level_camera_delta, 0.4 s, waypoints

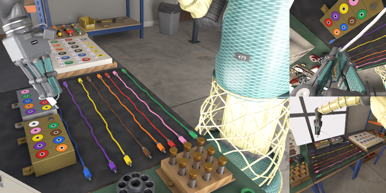R -240 314 564, 32 93 -18, 45 1 89, 8. Base. Camera 531, 0 51 86, 100 0 0

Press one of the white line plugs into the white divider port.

R455490534512464535492 B500500500
